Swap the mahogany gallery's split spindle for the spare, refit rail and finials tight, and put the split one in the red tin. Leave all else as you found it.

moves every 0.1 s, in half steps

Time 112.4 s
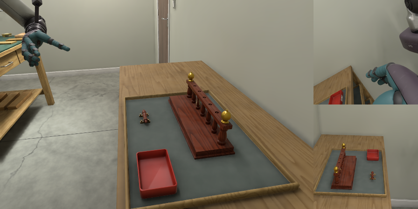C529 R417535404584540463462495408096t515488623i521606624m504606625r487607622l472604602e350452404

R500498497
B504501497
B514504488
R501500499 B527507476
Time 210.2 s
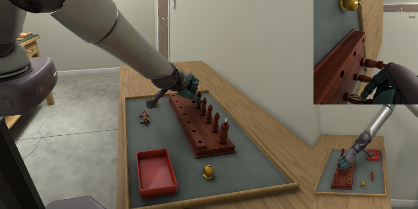C529 R538582407575564513483500599001t515535624i516558625m506544572r490540564l479539558e464490320

R497478500t500508498m500500497r500500497
R496458499504502501500t500507498i501493498m500500497r500500497l501501498
R494438494510506504500t501506498i501494498m500500497r500500497l500500498
R487440488529518516500m500500497r500500497l500500498
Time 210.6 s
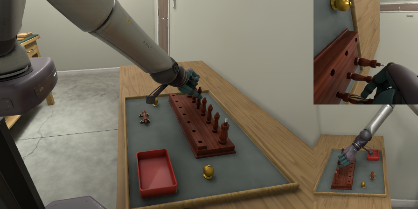C529 R538576407575565513484498599001t515535624i516558625m506544569r490540560l479540555e462484321

R477458475554538530500m500500497l500500498
R468482464575554544500m500500497r500501498l500501498
R461498454586566552500i501495499m500501498
R458502449586572560500r499502499l500501499
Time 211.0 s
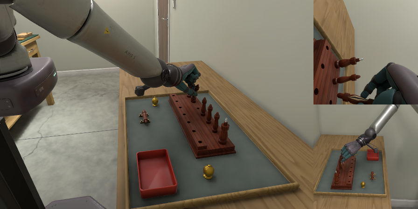C529 R533571402564574521515461591002t515535624i516558625m507544565r490541558l479540553e455488311

R453506444582574567500t500506499
R448506436575572577500t500505499e435514443
R437508424570564589500e415506438
R424510408564554598500
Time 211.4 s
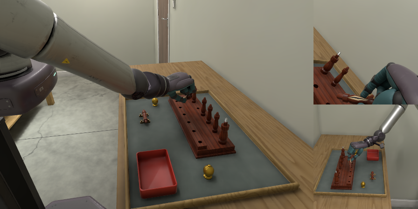C529 R523573392540584536568446549002t515535624i516558625m507545565r490542557l478541552e444492300

R414520396560542608500
R416532400550530604500
R427550417540522588500
R449560443524514562500
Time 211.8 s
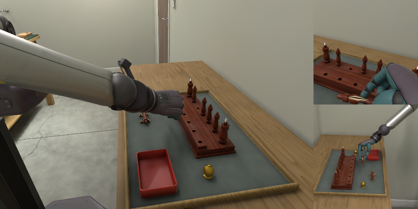C529 R508578376500581559597486519002t515535624i516558625m507545565r490542557l478541552e424497290

R472566471512506534500
R488554489
R496534499
R497512500499500501500
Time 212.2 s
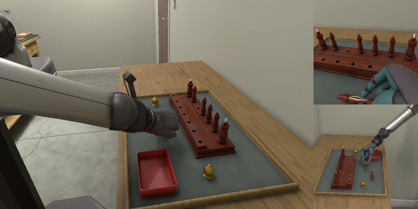C529 R504588372490576564599500516002t515535624i516558625m507545565r490542557l478541552e422503288

R499502501
hold
hold
hold
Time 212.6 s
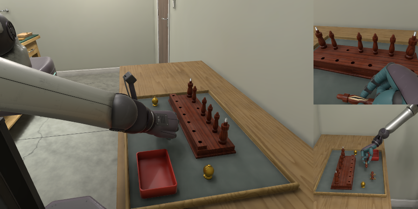C529 R504588373490577563599501516002t515535624i516558625m507545565r490542557l478541552e423503288

R497514500501506499500
R497530500501512499500
R497536500503512500500
R499530501503508500500
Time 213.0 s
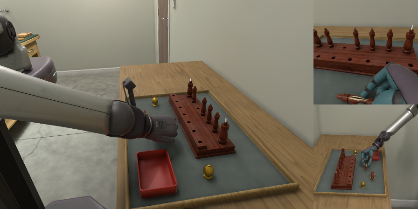C529 R504592372493576565599500510002t515535624i516558625m507545565r490542557l478541552e423505288

R499518501
Rt502505499l500500501
R497502500499502499500
hold
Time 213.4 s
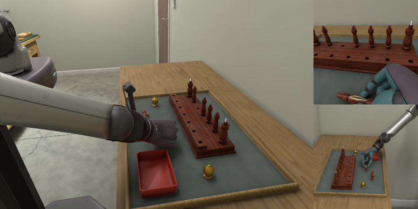C529 R504594372494576565600500509002t516535624i516558625m507545565r490542558l478541553e423508288

hold
R499498501
Rt500503499i500497499
R499496501t499500500i500499500
Rt500498500i500502500
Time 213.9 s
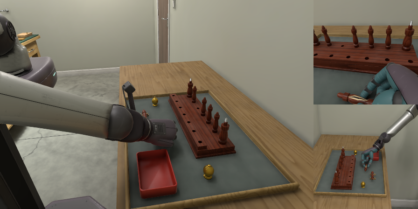C529 R504594372495576565600500508003t515534624i516559626m507545565r490542558l478541553e424507288

Rt501496500i500504500
Rt500492500i499508500m500500502r500500502l500500501
Rt500494500i499507500r500500503
Rt499496500m500498505r500500504l501498503
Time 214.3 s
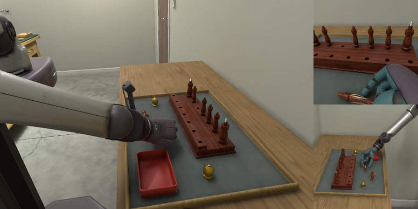C529 R504594373495576565600500509013t516527624i515566626m507545566r490542559l478541554e424507288

Rm500498505r500500504l501498504
Rm500500502r500500502l500499502
Rm500500502r500500502l500500502
R499492501m500500502r500500502
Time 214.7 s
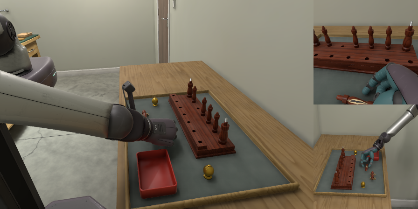C529 R504594372495576565600500509014t515526624i515568626m507543570r490542563l478539557e424507288

R499472501l501500502
R494446506500498500500t500498500i500502500m500500502r500499501
R479416525500496500500r500499501l501500501
R459404549499494499500m499501502
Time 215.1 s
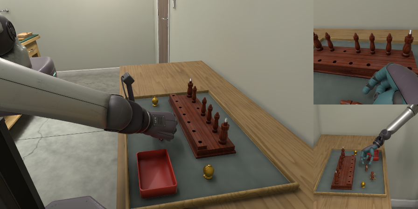C529 R503587373494576565600500509016t515525624i515569626m507543573r490541565l479539559e423500289

R435424579497490500500r500499501
R423462592497488500500
R439506575499490501500
R464532543500494500500
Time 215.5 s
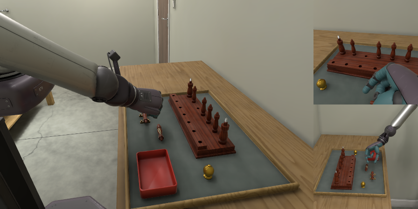C529 R493578387490577563599500515018t515524624i515570626m506544574r490540566l479539559e427486294

R486532517
hold
hold
R497500500
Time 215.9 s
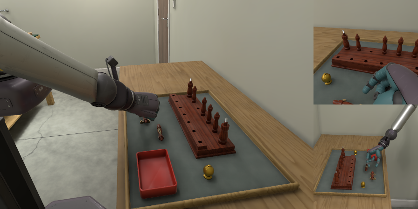C529 R491582389490577563599500516018t515524624i515570626m506544574r490540566l479539559e429489294

hold
hold
R497508506
R496522518t500501500i500498500
R495538526t500503499i500496499
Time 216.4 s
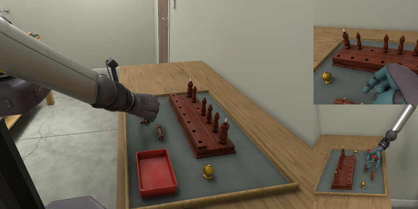C529 R491584390490577563599500516017t515525624i516569626m506544574r490540566l479539559e431490294

R494544530t501508498i501492498m500500498r500500498l500500498
R493544524t500502500i500497500m501500500r500500499l500500501
R495540520t500504499i500496499m500500499r500500499l500500499
R496530513t499500501i499499501m500500501r500500501l500500501
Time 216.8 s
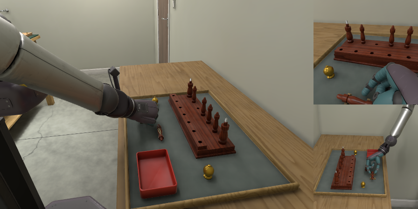C529 R490592395490577563599500516009t515530623i516563624m506544573r490540565l479539559e438495296

R497518509t500501501i500498501
Rt500501501i500498501
Rt500503500i500495500
Rt500504500i500494500
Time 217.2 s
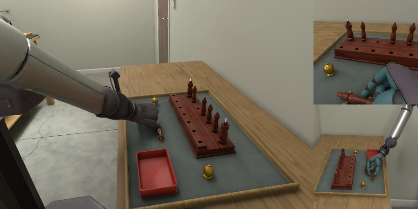C529 R490593395490577563599500516005t515532624i516560626m506544574r490540566l478539559e440497296

Rt500504500i501494500
Rt500504500i501494500
Rt500502499i501496498
Rt500506498i501492497m500500498r500500498l501500499
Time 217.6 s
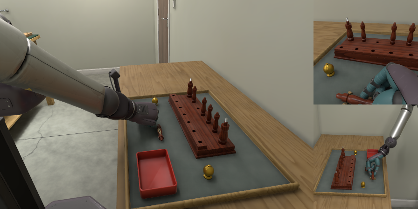C529 R490593395490577563599500516003t515533624i516557626m506544574r490540566l478539559e440497296

Rt501511496i502489495m500500497r500500497l501500497
R497496500t501511497m500500497r500500497
R497480500t501509498i501491497m500500497r500500497l501500497
R501456501499500499500t501508498i501492498m500500497r500500497
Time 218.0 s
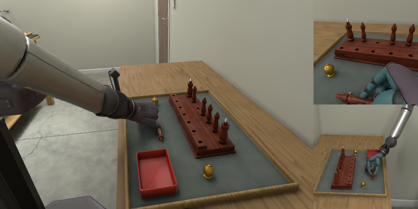C529 R490592395490577563599500516002t515534624i516556625m506544570r490540562l479539556e439497296

R513424507496500490500t501507498i501493498m500500497r500500497l500500498
R533402512490500476500m500500497r500500497l500500498
R567400523479492447500m500500497l500501498
R593414530466482420500m500500497r500501498
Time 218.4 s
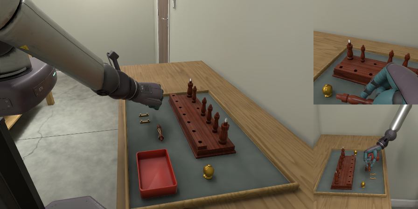C529 R498577397504582556597483519002t515533624i516556626m506544566r490540559l479540553e439482302

R601436536458462405500m500501498l500501499
R594458535454446401500t501506499i500494498r500502499l500501499
R580476526450432408500
R568490521444426414500
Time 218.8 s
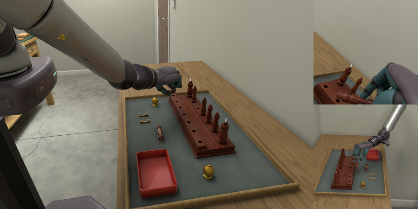C529 R515570402536585539563447557003t515533625i516556626m506545565r490542557l478541552e447481307

R564496520437426421500t501507498i501494498e520552491
R565502518433430425500e540498536
R570502522426434427500e557454576
R573502525422438428500e560436596
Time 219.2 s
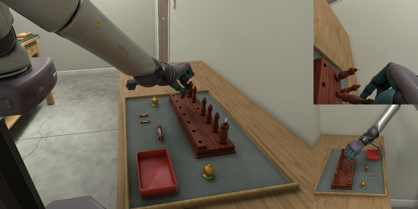C529 R528570405559577526509462592003t515533624i516557626m506545565r490542557l478541552e453484311

R566508524428450437500
R556518517441464449500
R534532511463480470500
R517538505481490485500
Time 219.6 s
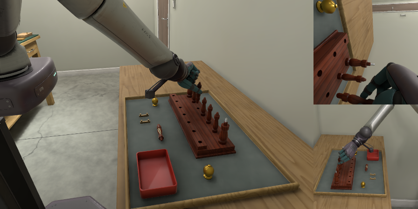C529 R538573407574565516483495598003t515533624i516557626m506545565r490542557l478541552e461480322

R504530501
hold
hold
hold
R496500502
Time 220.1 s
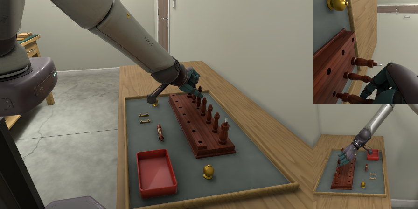C529 R538576407575564516482497598003t515533624i516557626m506545565r490542557l478541552e463484321

hold
R496502502
R497504500
R497506500
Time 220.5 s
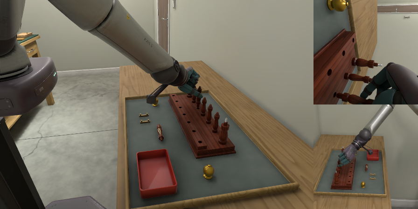C529 R538576407575564516482496598003t515533624i516557626m506545565r490542557l478541552e463485321

R497508500
R497508500
R499510501
R499512501
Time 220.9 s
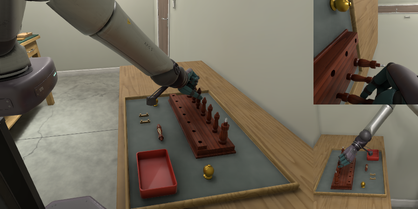C529 R538578407575564516482496598003t515533624i516557626m506545565r490542557l478541552e463487320

R497514500e501530487
R497516500e503530489
R499514499e503526491
R499510499e501516493
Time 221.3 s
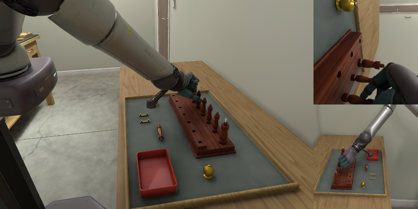C529 R538581407575564516482496598003t515533624i516557626m506545565r490542557l478541552e463491319

Re501508499
hold
hold
hold
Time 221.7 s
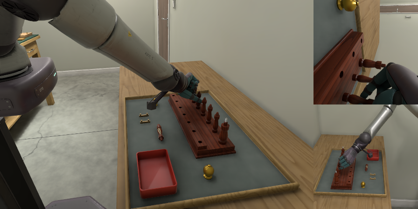C529 R538581407575564516482496598002t515534624i516557626m506545565r490542557l478541552e463492318

Rt501505499i501495499
R497498500t500502500i500498500
R494498500t500499500i500501500
R493496499t500497500i499503499
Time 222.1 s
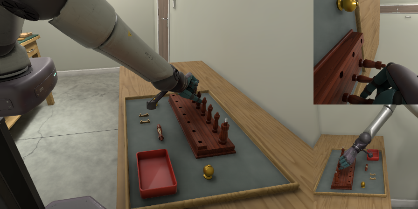C529 R538581407575564516482496598004t515533625i516558626m506545565r490542557l478541552e463492318

R483486498t500495499i499505499
R472476495t500491500i499510500m500500502r500500503l500499503
R463464492t500495500i499508500m500499507r500499504l500499504
R456456491t500498500i500504500l500499502
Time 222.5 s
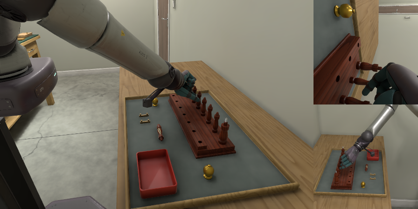C529 R534578407575564516482496598015t515525624i515567626m506544568r490541560l478540555e460492314

R449442490m500501504r500500502l500500502
R443434490m500500502r500500502e447472460
R447436491m500500502l500500503e454452481
R456450494m500499503r500500502e463454490
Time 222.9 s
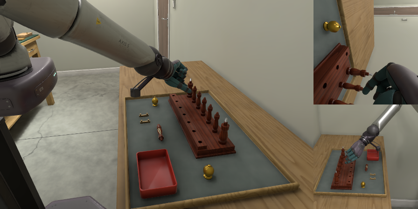C529 R526568405575564516483496598015t515526624i515568626m506544572r490541563l478540557e451487308

R473470499m500500502r500500502e479470496
Rl501500501e491488497
Rr500500502e499498499
R497498500r500499501l501499501e500500500
